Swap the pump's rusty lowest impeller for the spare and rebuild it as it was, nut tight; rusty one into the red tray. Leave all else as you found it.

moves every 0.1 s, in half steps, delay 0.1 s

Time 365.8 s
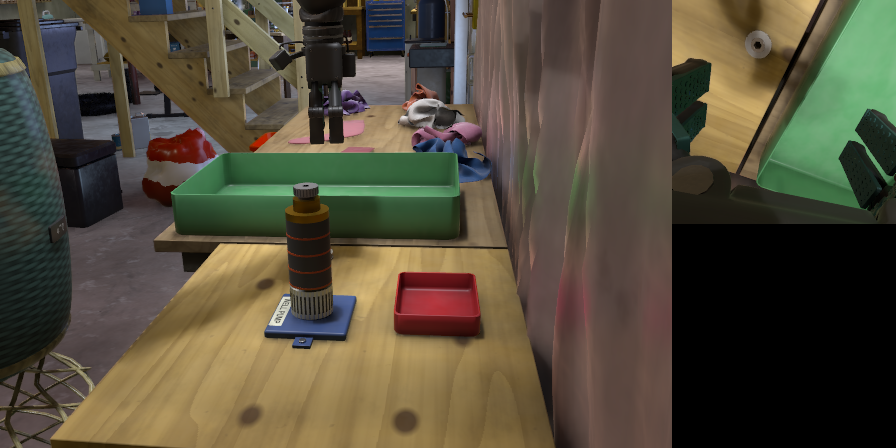C520 R497558527500600500500500600112e425447447

hold
R499494491500504500500
R498484476500510500500
R498468452500520500500
R496456428500528500500
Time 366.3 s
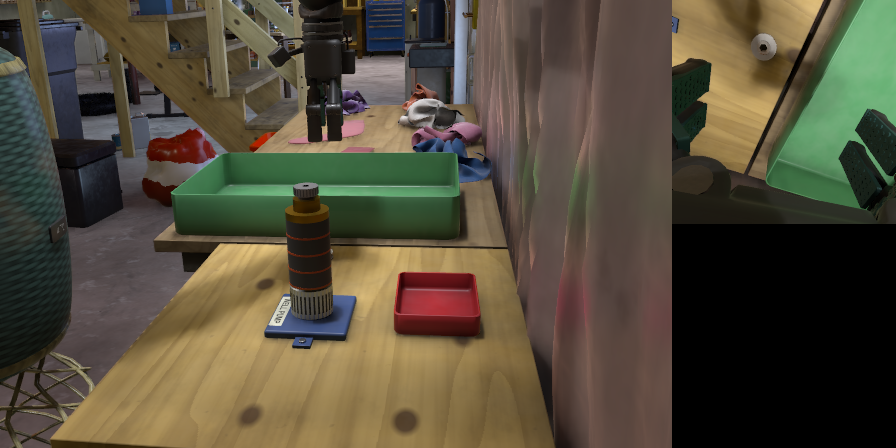C520 R497555523500600500506500600112e423447446

R496454413500534500500e448478451
R495456409500536500500e448480451
R497460409499536502500e447482457
R496466411497536501500e449484464
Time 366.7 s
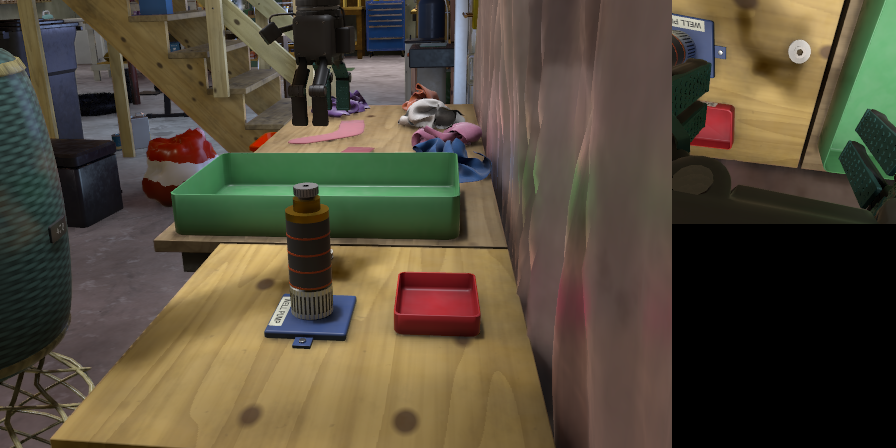C520 R496547507500600501528499596112e412442436

R496474413497536501500e452486469
R497478416498536499500e456486473
R496482418498536499500e457488478
R496486418497536501500e460490481
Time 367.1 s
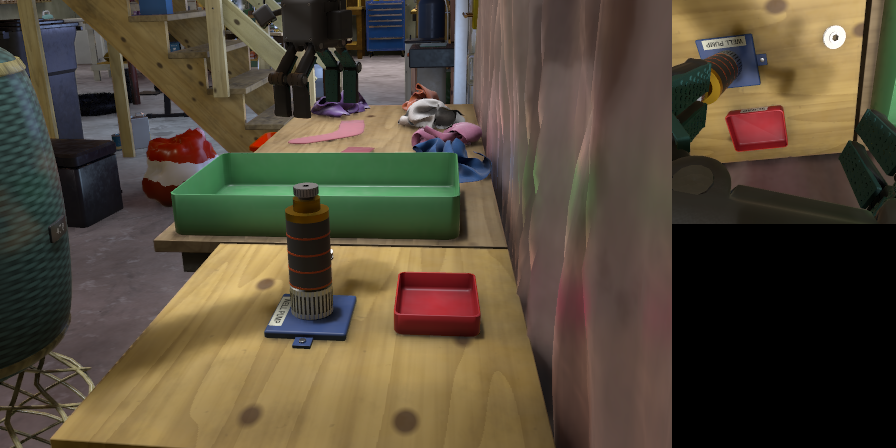C520 R495540485500600501556499583112e401438428

R497490416497536501500e464494482
R497494416498536499500
R496496428500532500500
R497498445500524500500
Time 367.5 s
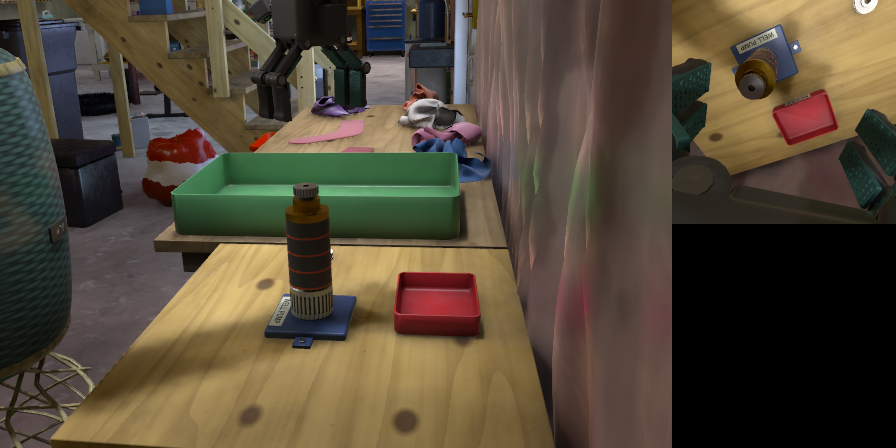C520 R494538467500600501577499564112e392437423

R499500468497514501500
R500500487
hold
hold
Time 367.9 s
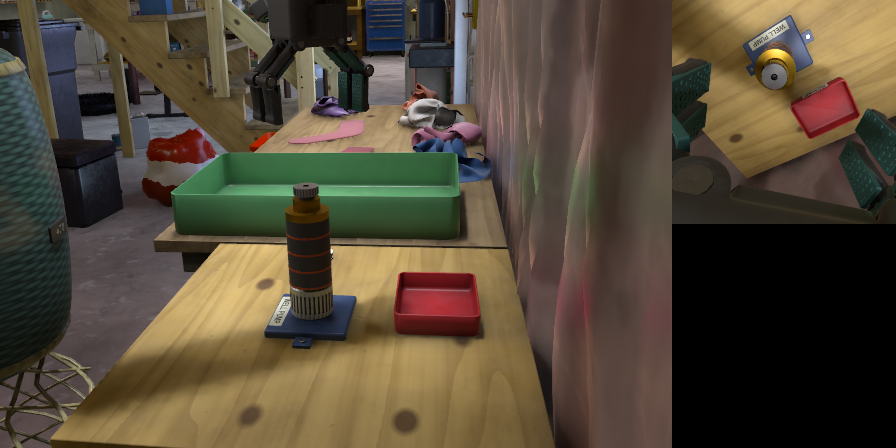C520 R494538461500600500582500557112e389436422

R497502501500502500460
R496512501500510500460
R496524499498518499460
R494532498498524499478e501496520
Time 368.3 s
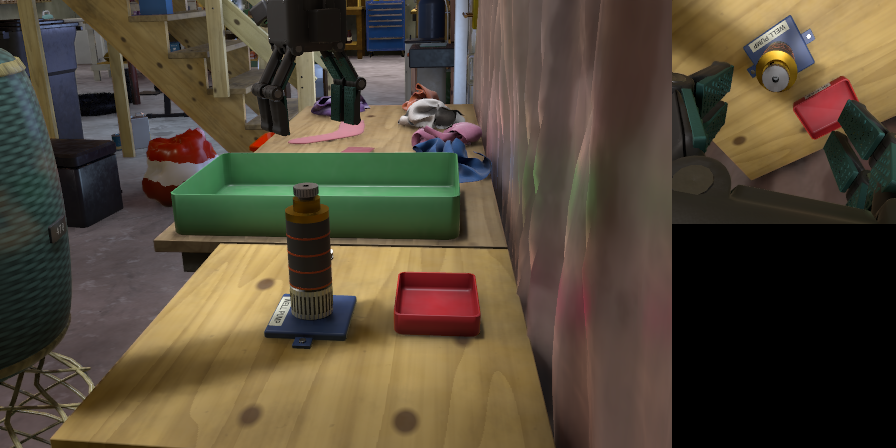C520 R493540461500600500585500553075e389436423

R492534497500530500500e503496520
R491538495500532500500
R492538497501530498500
R494534498501528498500
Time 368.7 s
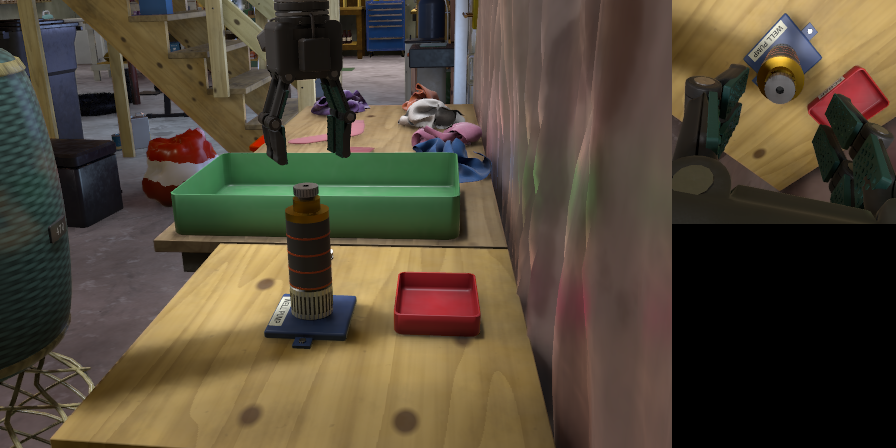C520 R492548460500600500595500532068e390435429

R495526496500522500500
R496514499500512500500
R497504501500504500500
hold
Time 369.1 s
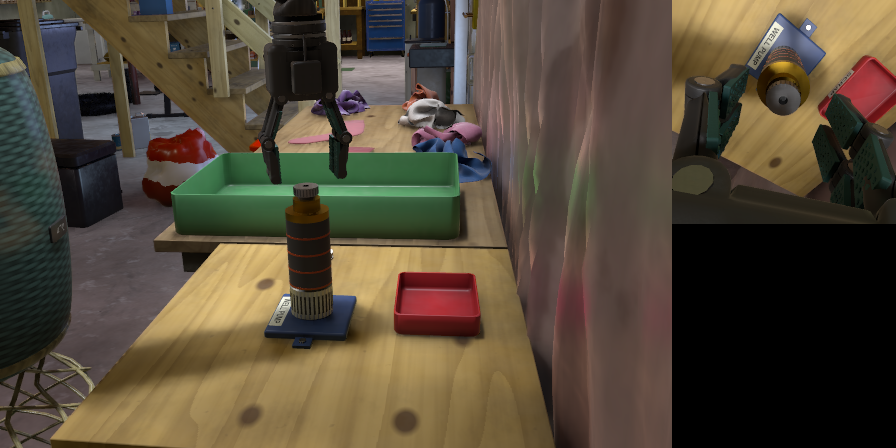C520 R491553459500600500598500519068e391434434

hold
R502502501500544500481e496494545
R500504500500590500500e495490566
R499502504498606499500e496494545
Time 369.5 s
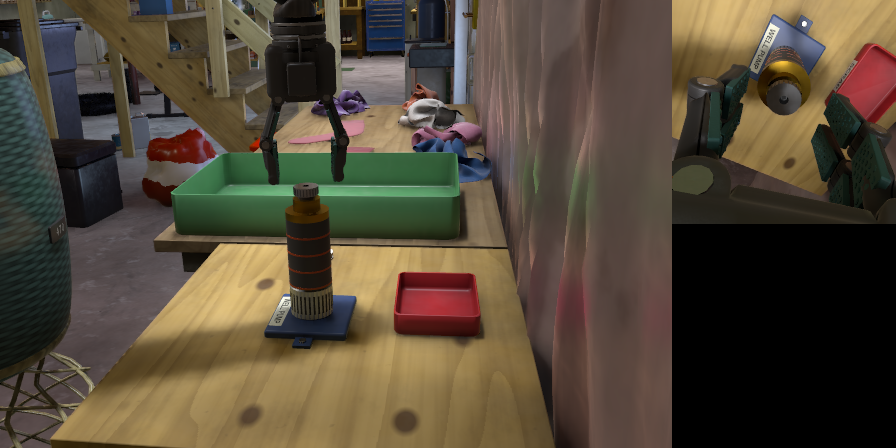C520 R491553459500600500600500496058e391434438

R500504500498606499500e499498525
R501504498500608500500e501500522
R499504502500604500500e499500519
R499502502500582500500e500498517
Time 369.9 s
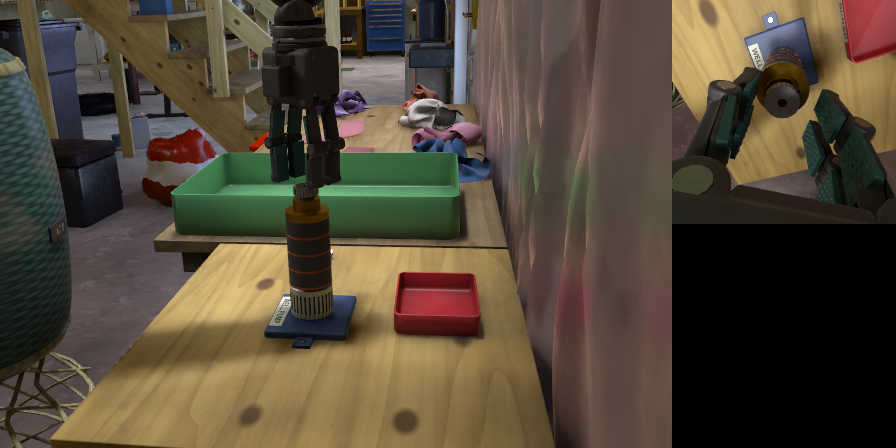C520 R491554459500600500565500424049e390433446

R500502500500562500500e500498513
R500502500500552500500e499500521
R501504503500548500496e499500568
R499510502498532499500e502502582
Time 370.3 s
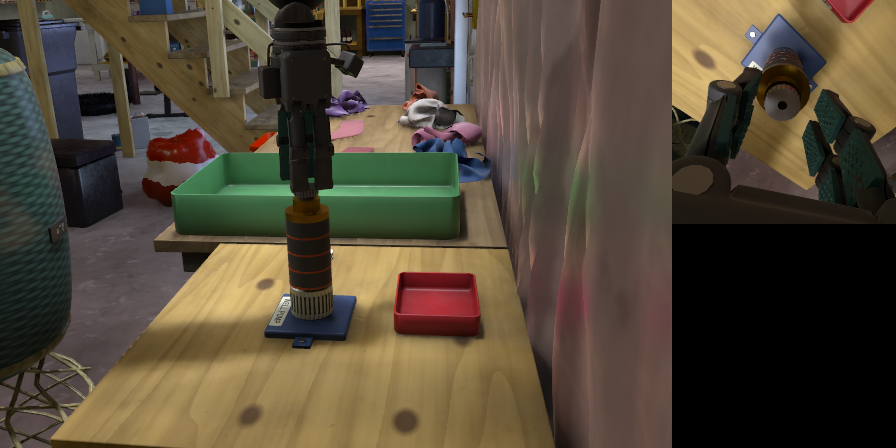C520 R491555459500600501523501403049e390433450

R499518504498512499500e506504553
R498516499e506504524
hold
hold
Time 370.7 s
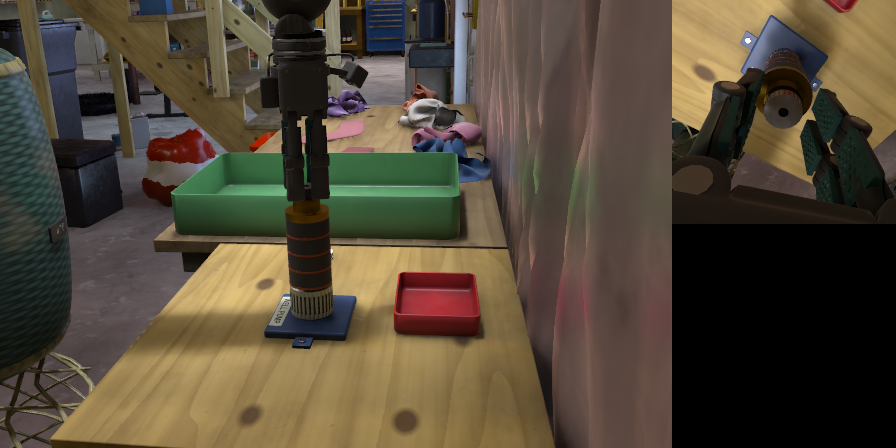C520 R491558459500600500513500401045e391433462

R499500502500500500460
R500500500500500500460
R500500500500500500460
R500498500500500500490
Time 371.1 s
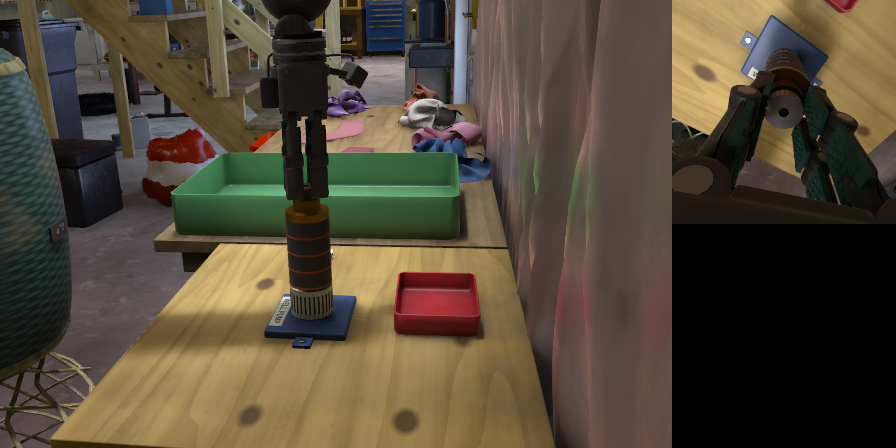C520 R491558460500600500513500401028e391433462

R500498500500500500490
R500498500500500500490
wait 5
R500498500500454500500
R500500500500408500500e505498400
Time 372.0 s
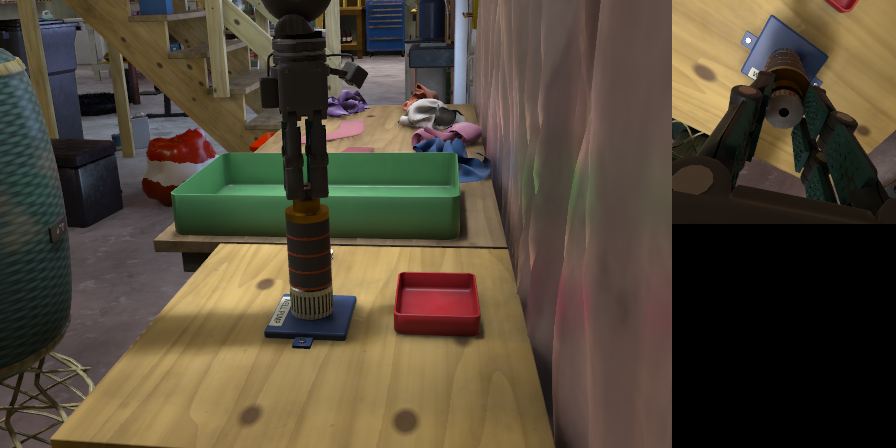C520 R491558460500600500517500401027e391433462

R500500500500394500500
R500500500502392501500e511510378
R500500500502392501500e515518373
R500500500502394501500
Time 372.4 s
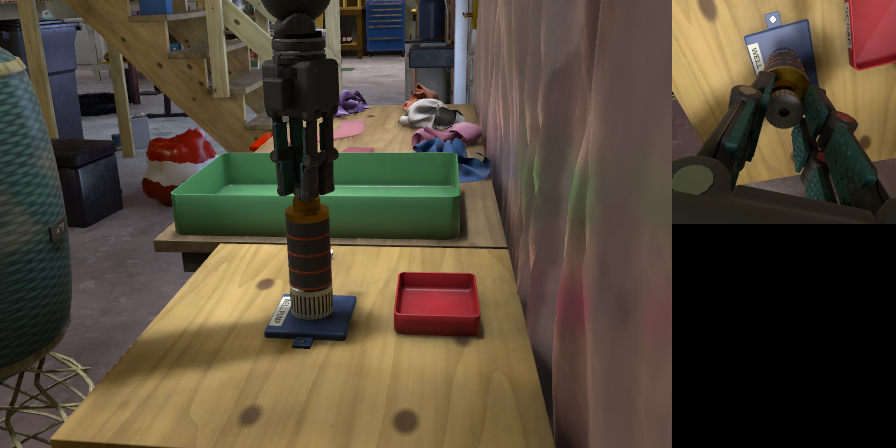C520 R491558460500600499583500445027e393434440

R500500500502394501500e522532382
R500500500501392503500
R500500500501394503500e528546389
R500500500501394503500
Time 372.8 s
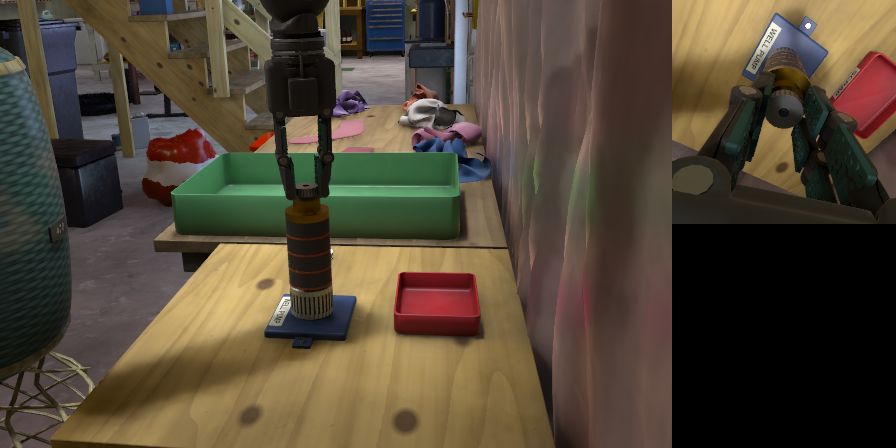C520 R491558460501600499597499523027e397440416

R500500500501392503500e532556401
R502500501501394503500
R502500501501394503500e535560417
R502500501501394503500
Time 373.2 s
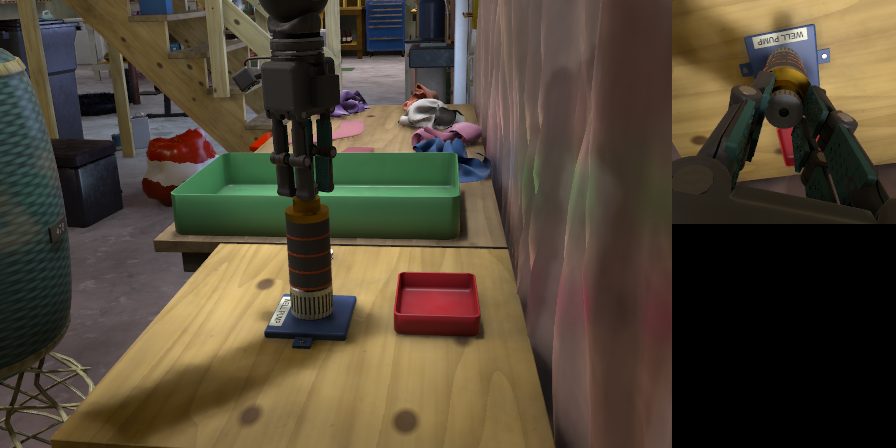C520 R491558460501600500550500587027e402451395

R502500501501392503500e535562434
R501500503499394502500e533562440
R501500503499394502500
R501500503499392502500e529554455
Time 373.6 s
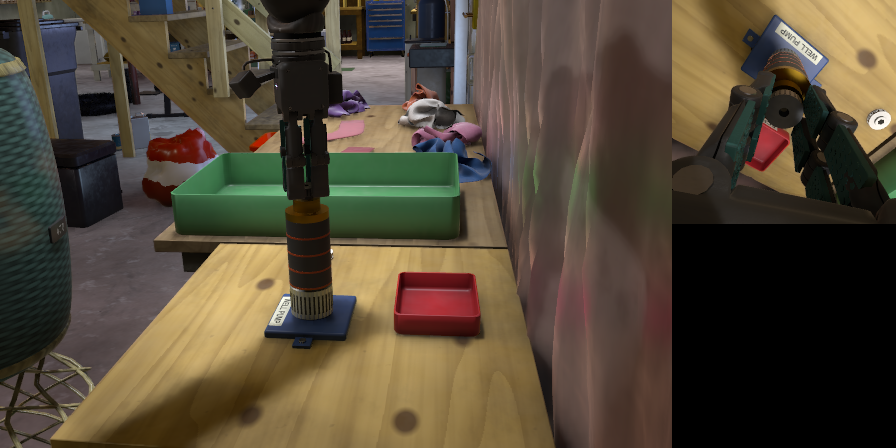C520 R491557460500600500471500596027e409465379

R501500503500392500500
R502500501500394500500e526550463
R501500503500394500500
R501500503502392501500e523548472
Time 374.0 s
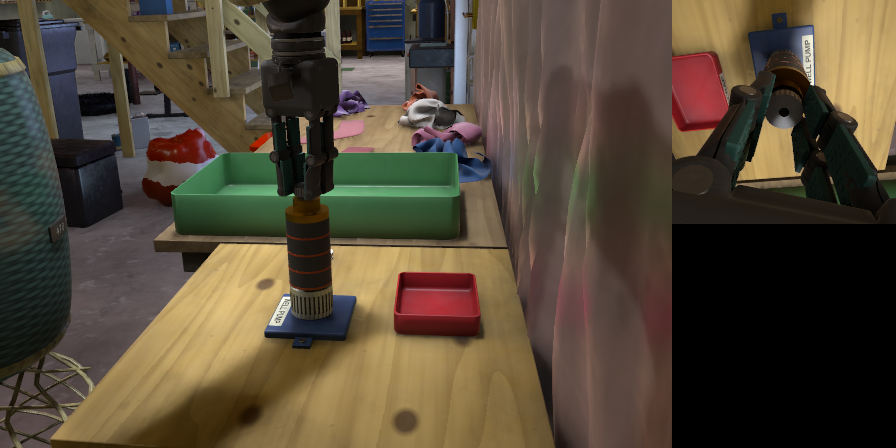C520 R491557460500600500410500544027e415476370

R501500503499392502500
R501500503499394502500e523544479
R501500503501394503500
R501500503501392503500
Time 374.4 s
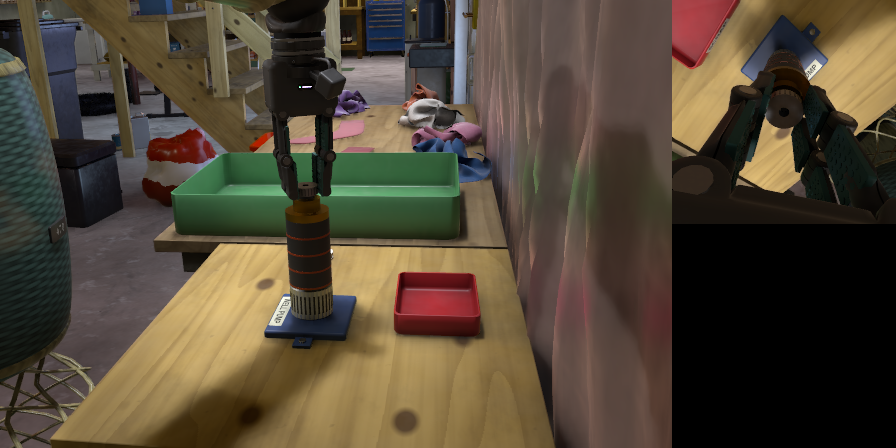C520 R491557460500600500406500465027e419486365

R501500503499392502500e521538484
R501500503499394502500
R501500503499394502500
R501500503499392502500e519534490
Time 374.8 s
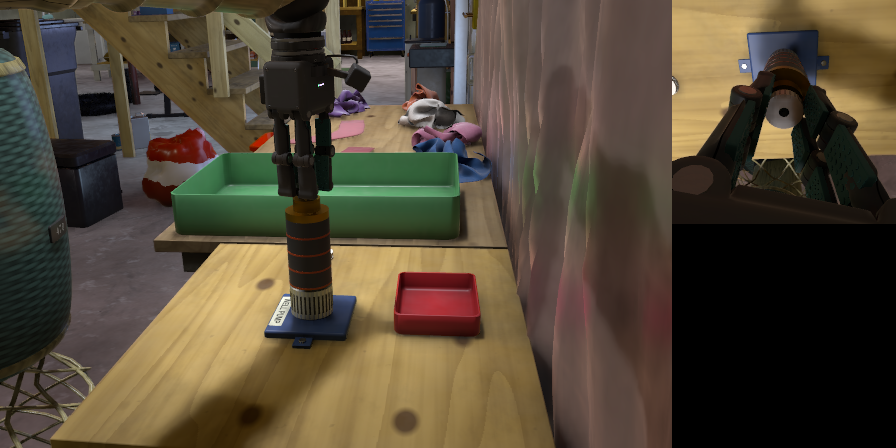C520 R491557459500600500462500408027e423494361

R501500503499394502500
R501500503499398502500
R501500503499398502500e517530494
R501502503499400502500
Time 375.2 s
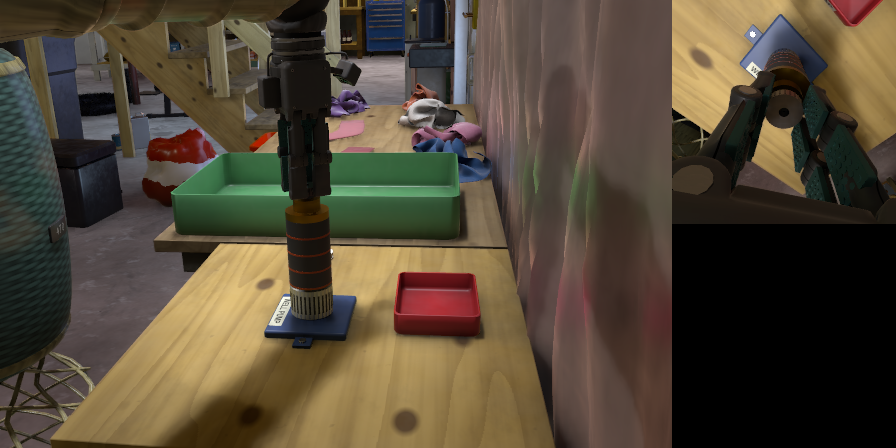C520 R491557459500600500540500408027e426500359

R501502503500432500500
R501502503500474500500
hold
hold
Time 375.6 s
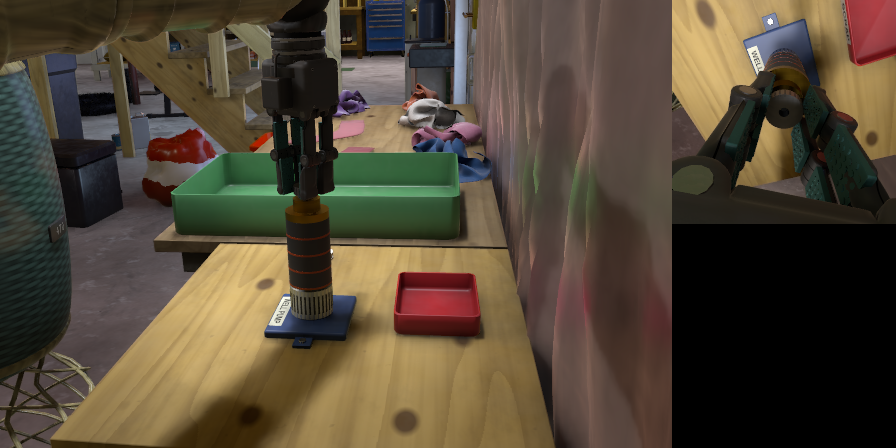C520 R491557459500600500572500431027e428505357

R501502503500544500515
R501502503500586500500e493478508
R501500503500602500500
R499500504500602500500e490472511
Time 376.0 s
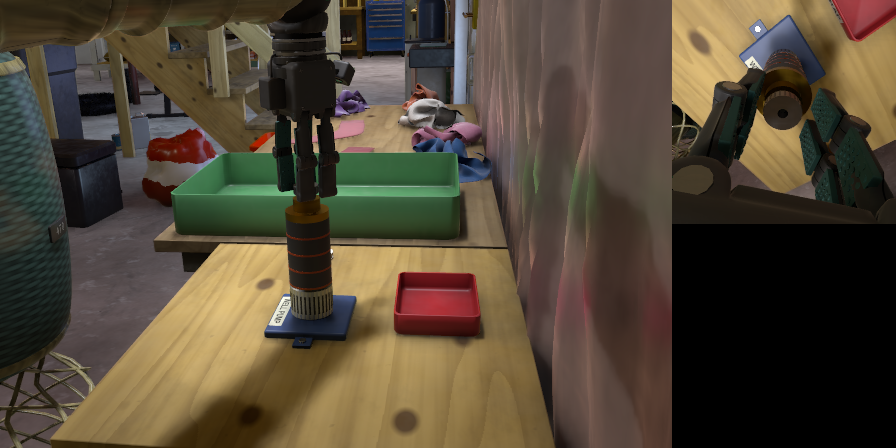C520 R491557459500600500547500412043e427502358

R497498503500604500500
R499500502500606500500e488470510
R500498500500606500500
R500500500500606500500e484466513
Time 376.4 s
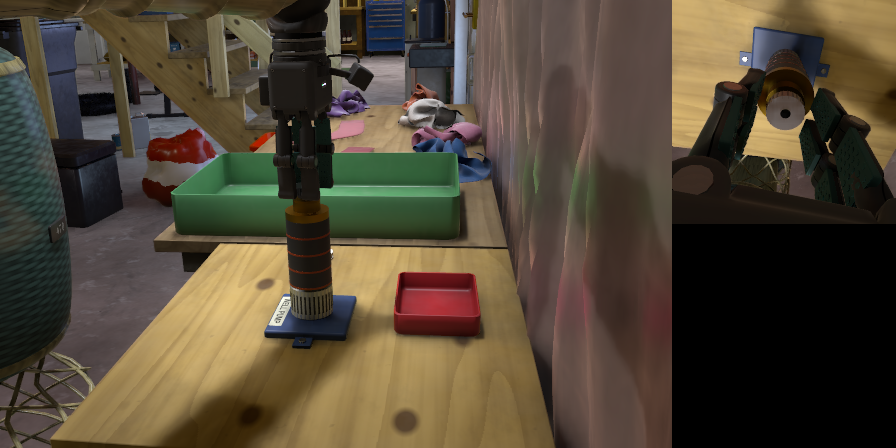C520 R491558460500600500460500408042e424496360

R499500502500608500500
R499498502499606502500e485464518
R500498500498606499500
R500500500498606499500e482462519
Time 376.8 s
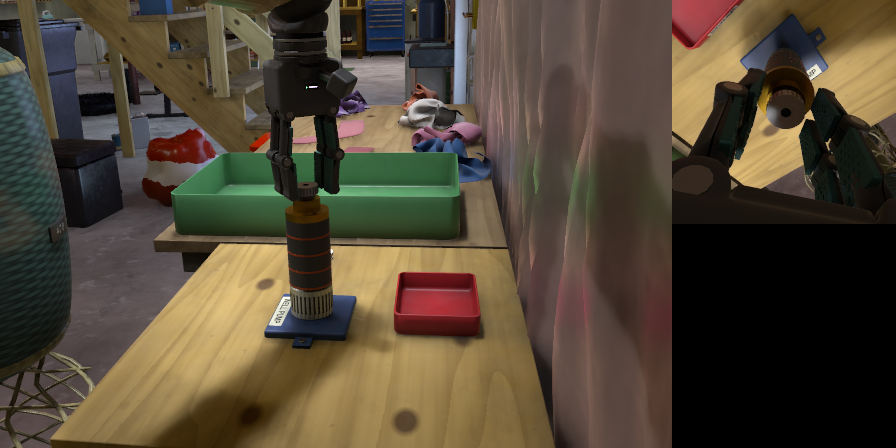C520 R491557460500600500406500466042e420488364

R497498501500606500500
R499500502500608500500e480458525
R500498500498608499500
R500498500500606500500e478454532
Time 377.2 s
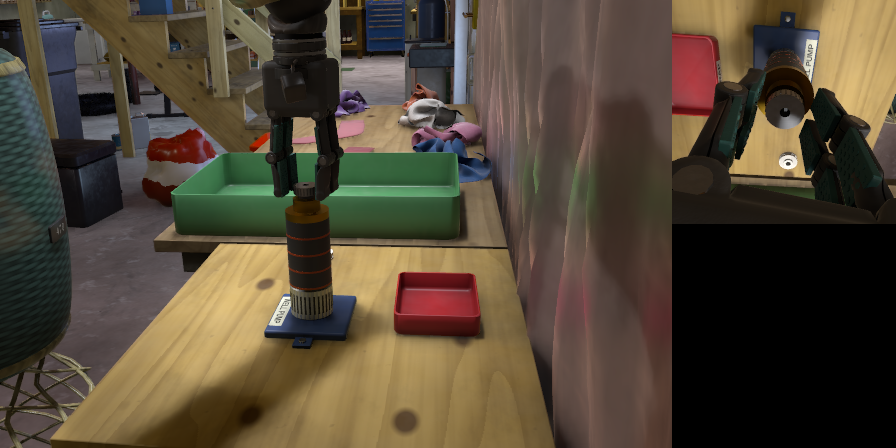C520 R491558460500600500411500546042e416479368

R499498502500606500500
R500500500500606500500e477450540
R499498502498606499500e476450542
R499498502498606499500
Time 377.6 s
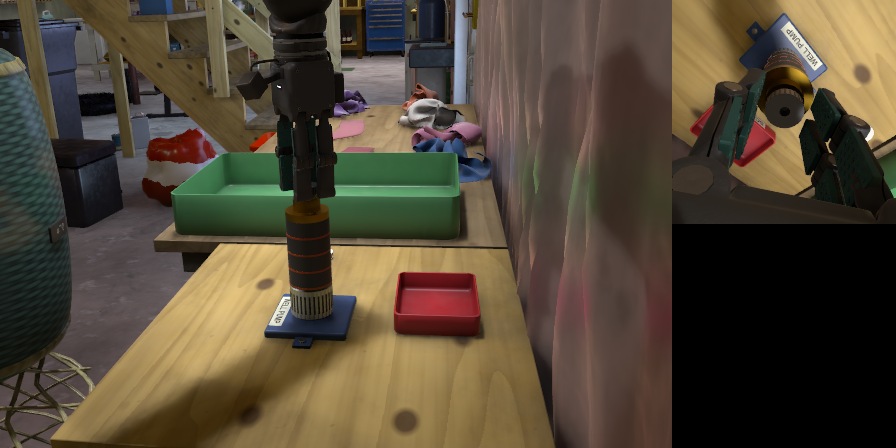C520 R491558460500600500472500596042e411468377

R500498500500606500500e470444557
R500498500500606500500e471446562
R500498500498606499500e471444568
R499498502498606499500
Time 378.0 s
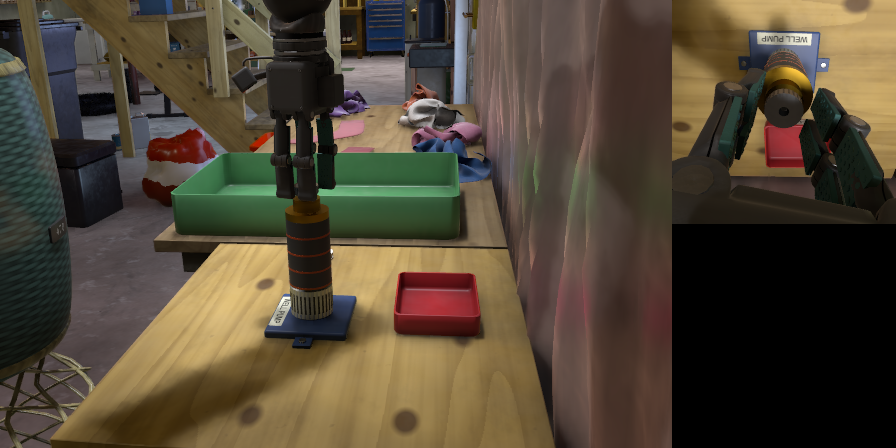C520 R491558460500600500551500586042e405456389

R499498502500606500500e472446583
R500500500500606500500e472452588
R500500500498608499500e474454595
R499498502498608499500
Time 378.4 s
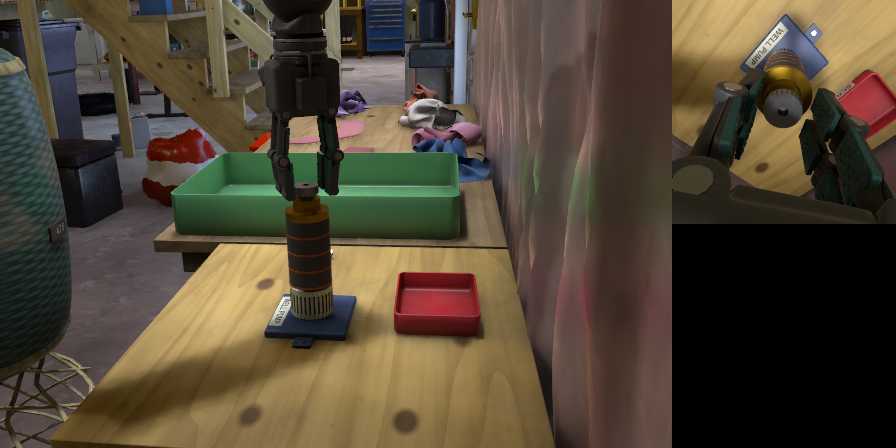C520 R491558459499600500598500522042e399444407

R499498502498606499500e474462606
R498500499500602500460
R500500500500574500460
R500498500498540499460
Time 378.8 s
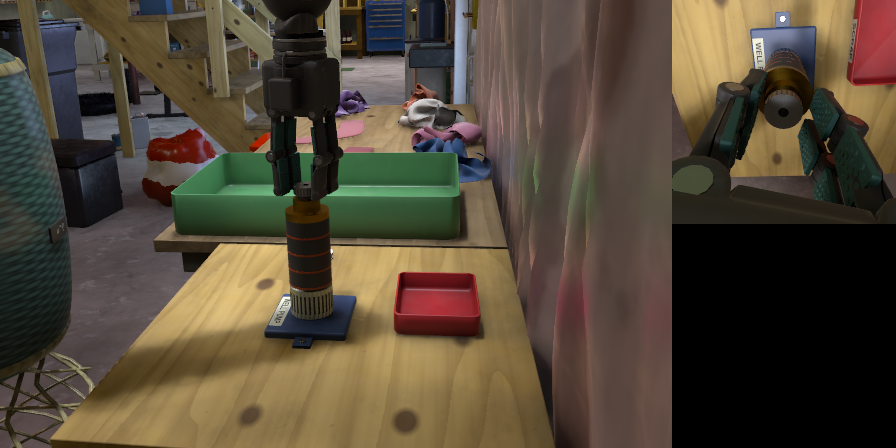C520 R491557460500600500585501447033e394436430

R500498500498516499500e497496514
hold
hold
R500500500501456498500
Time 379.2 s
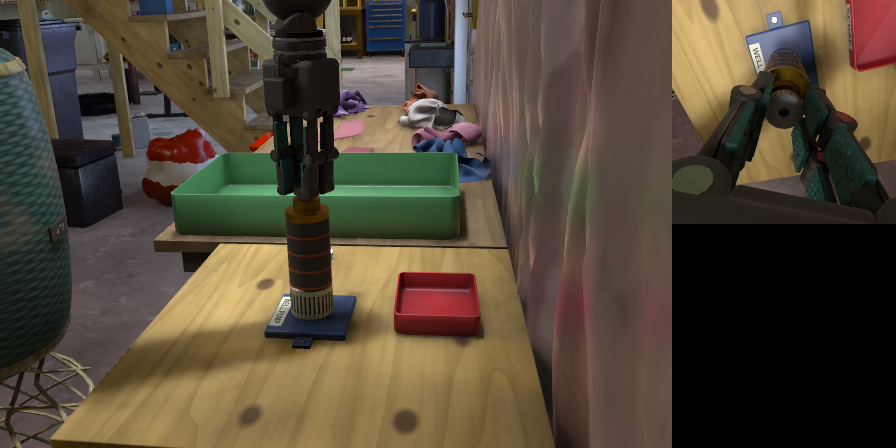C520 R491557460499600500578500437027e393435436

R500500500501412498500e512520409
R500500500500396500500
R500500500502396501500e521538391
R502500501502396501500
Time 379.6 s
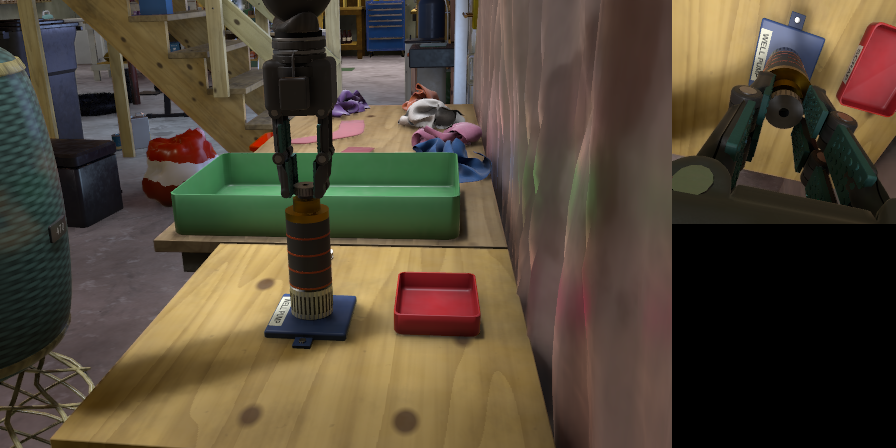C520 R491557460500600499600500494027e396438422

R500500500502396501500e528548395
R502500501502396501500
R502500501501396503500e532556407
R502500501501398503500
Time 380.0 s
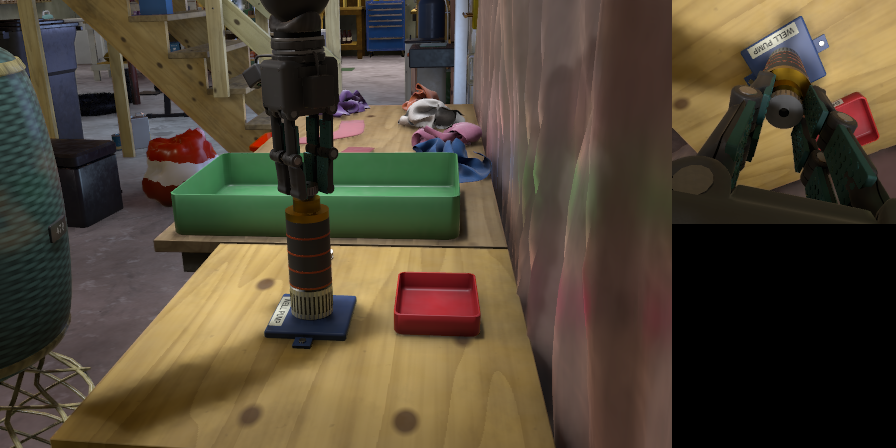C520 R491557460500600499575500566027e401448400

R502500501501398503500e530560424
R502500501502396501500
R500500500502396501500e529558438
R502500501502396501500
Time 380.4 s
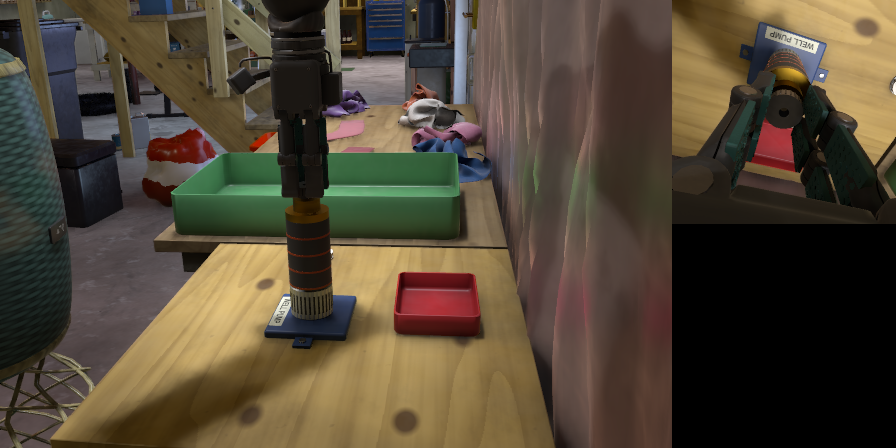C520 R491557460500600499506501600027e407460384

R502500501502396501500e529556449
R502500501502398501500
R502500501501398503500e525554460
R502500501501396503500
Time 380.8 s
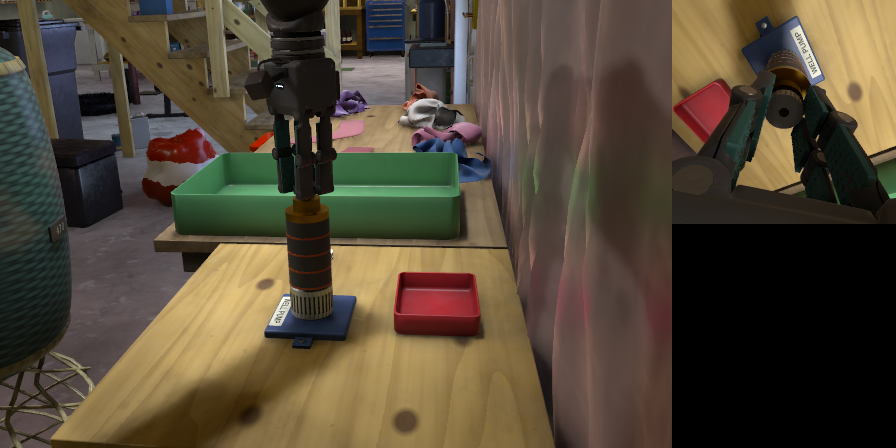C520 R491557460501600500434501575027e412471374

R502500501501396503500e525550467
R500500500501396503500
R500500500501396503500e522546474
R500500500501396503500
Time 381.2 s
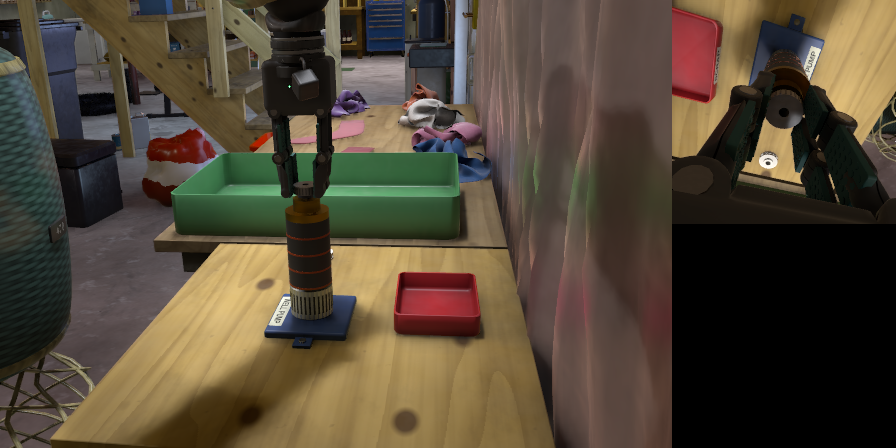C520 R491557460501600500400501506027e417481367

R502500501501398503500
R502500501499398502500e521540484
R500500500499396502500
R500500500499396502500
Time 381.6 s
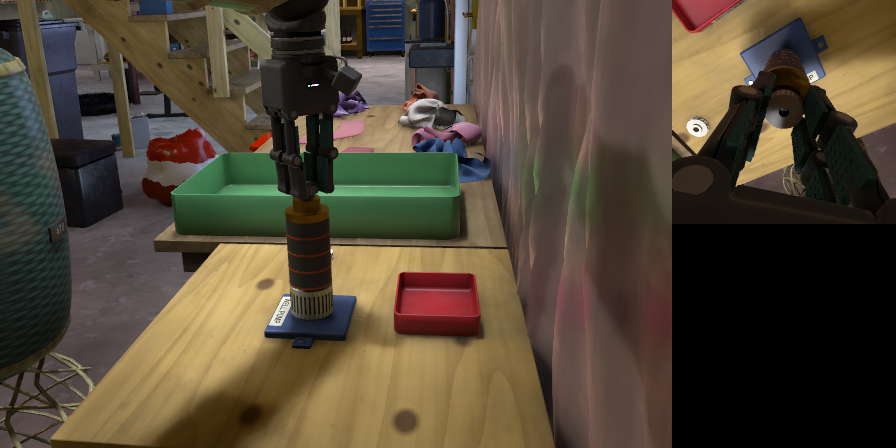C520 R491557459500600500425501434027e421490362

R500500500499398502500e519532490
R500500500499398502500
R500500500500396500500e516532491
R500500500500396500500
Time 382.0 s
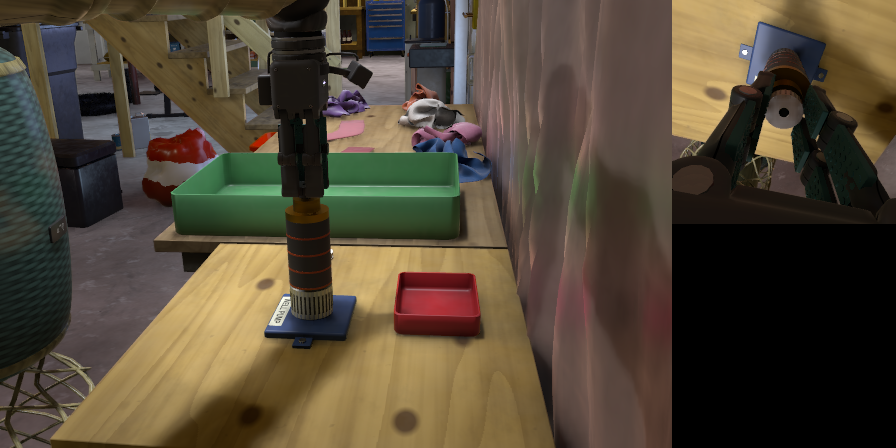C520 R491557459500600500484500401027e424497359

R500500500500398500500e515530493
R500500500500398500500
R500500500500404500500
R500500500500440500500
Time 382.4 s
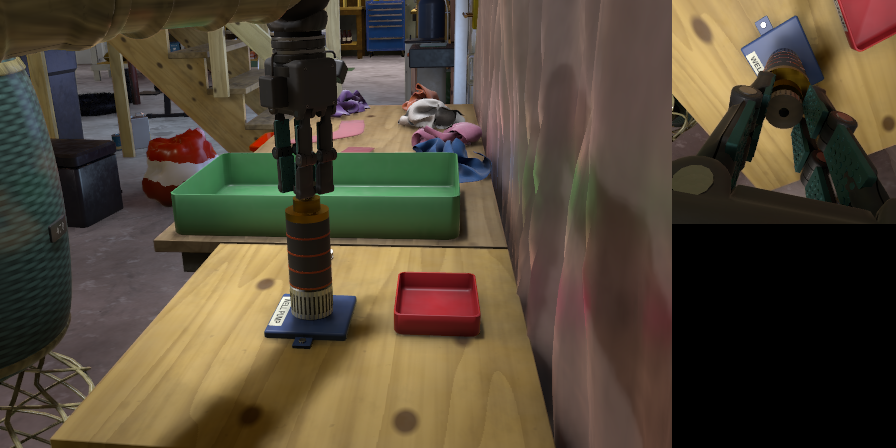C520 R491557459500600500559500419027e427504358

hold
hold
hold
R500500500500544500515e496494501
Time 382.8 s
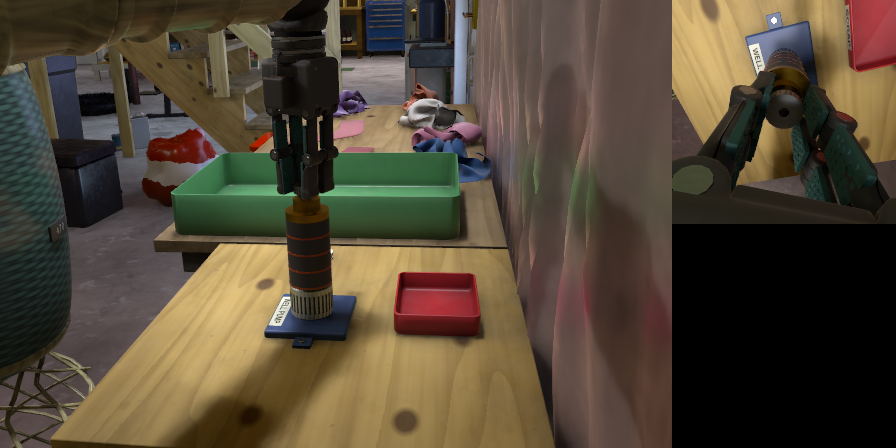C520 R491557459500600500578500437027e428505357

R500500500500588500500
R500500500500604500500e487474506
R499498502500604500500
R499498502498604499500e490472509
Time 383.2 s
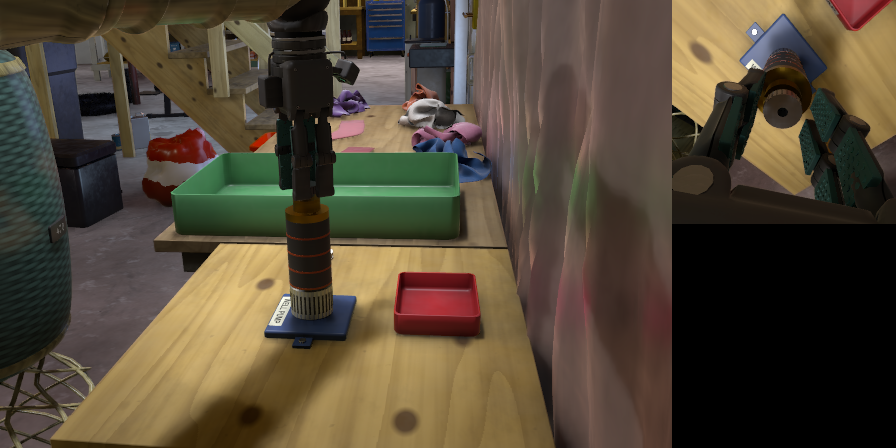C520 R491557459500600500527500404042e426502358

R499498502498604499500
R499500502500602500500
R499500502500602500500e485470512
R500498500500604500500
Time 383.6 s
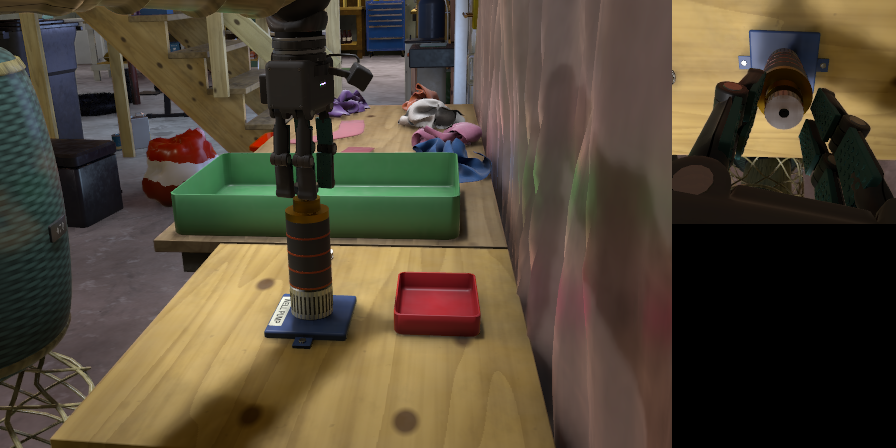C520 R491557459500600500451500413042e423495360

R500500500500606500500e484466513
R500498500498608499500
R499498502498608499500e482462519
R499498502500608500500
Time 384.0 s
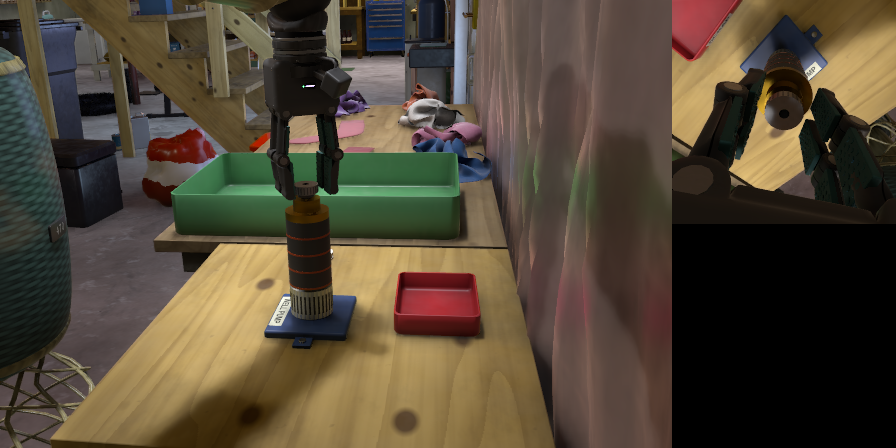C520 R491557459500600500403500476042e420487364

R500500500500608500500e479460522
R499498502500608500500
R499498502498608499500e479454528
R500498500498608499500
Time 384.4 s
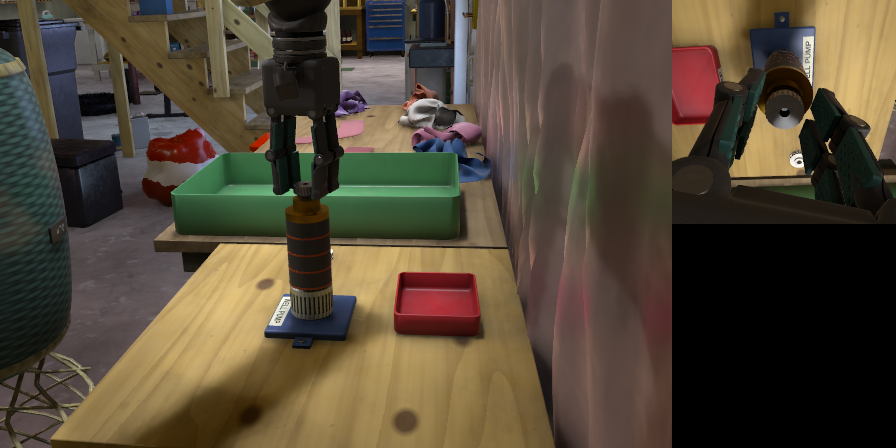C520 R491557460500600500417500556042e415478369

R500500500500608500500e476450536
R499500502500608500500
R499500502498608499500e474446548
R499498502498608499500
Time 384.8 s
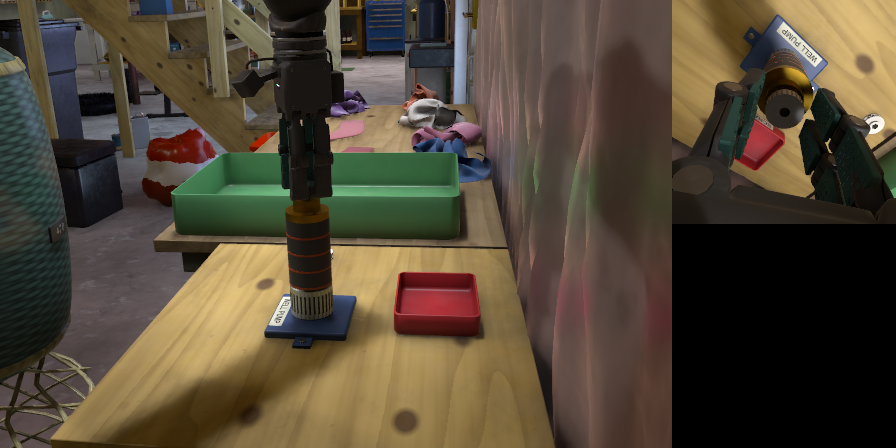C520 R491557460500600500485500599042e410467377

R500498500500608500500e470444557
R500498500500608500500e471446562
R500498500498608499500
R499498502498606499500e470444581
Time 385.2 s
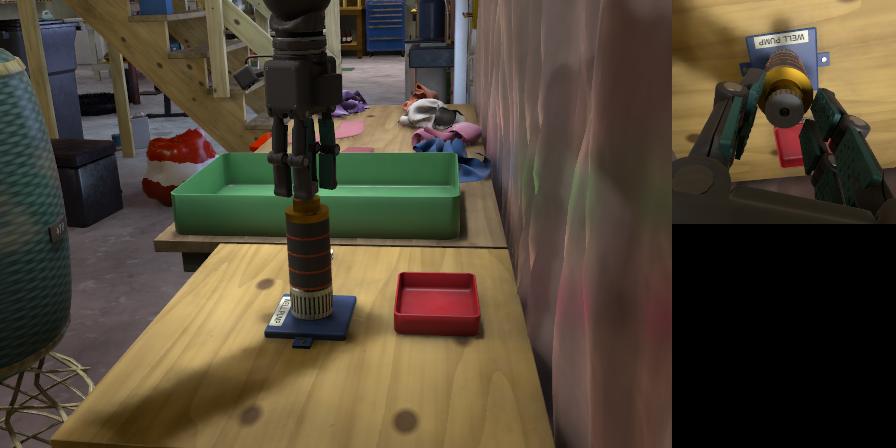C520 R491557459499600500563500578042e404455390

R499498504498606499500
R500500500500608500500e473452590
R500498500501608498500e473458592
R500498500498608499500
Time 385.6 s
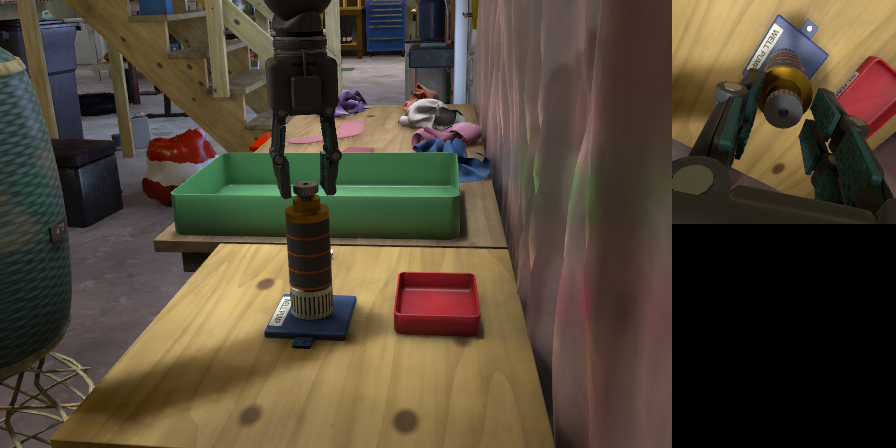C520 R491557460499600500600501506042e398443410

R499498502498606499460e479466609
R501500503498582499460
R501500498500546500460
R501500498500520500471
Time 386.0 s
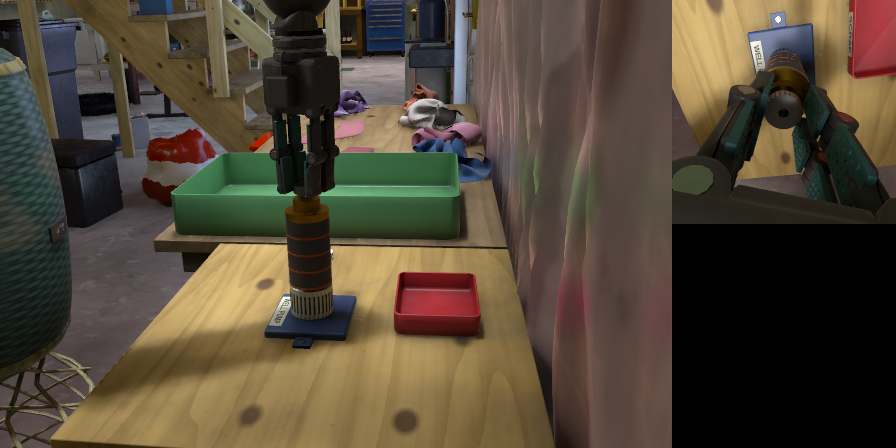C520 R491557460500600500583500445029e394436431

R500500500
hold
hold
hold
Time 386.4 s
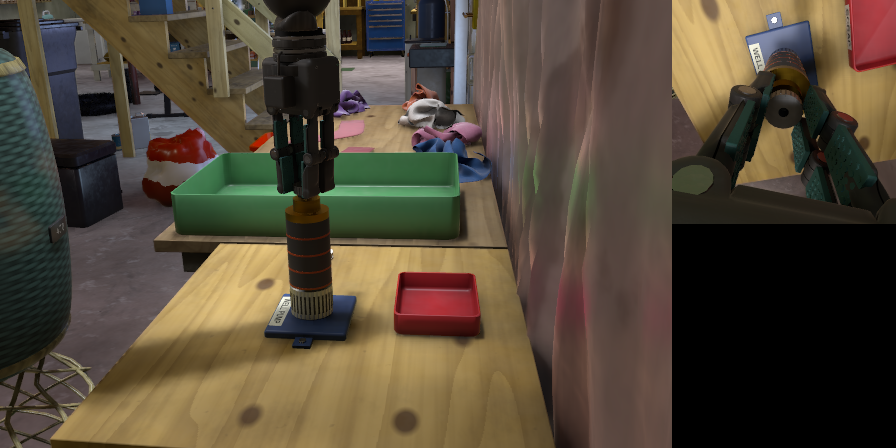C520 R491557460500600500578500437028e393435434

hold
R500500500500456500500e508510450
R500500500500412500500
R500500500502398501500e518532392
R500500500502398501500e522540387
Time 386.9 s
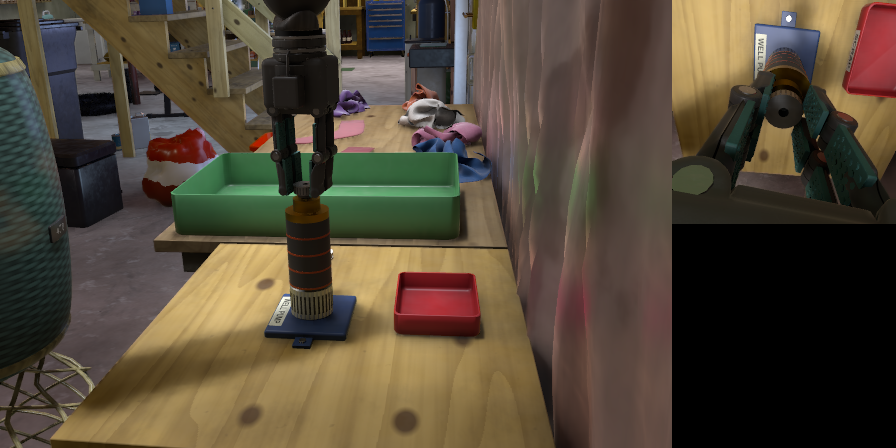C520 R491557460500600499597500475028e395437425

R500500500502396501500
R500500500502396501500e528550400
R500498500502396501500
R502498501501398503500e530558411
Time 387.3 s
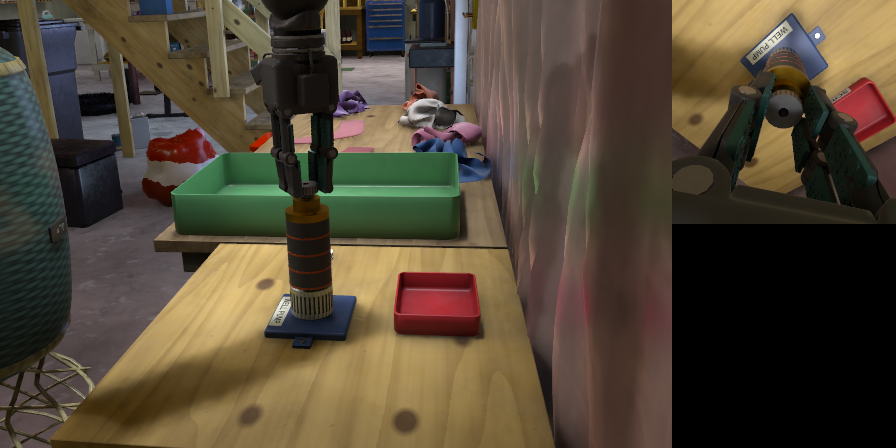C520 R491557460500600499591500542028e400446403

R502498501501398503500
R502498501501398503500e531558426
R502498501501398503500
R502498501502398501500e530556443
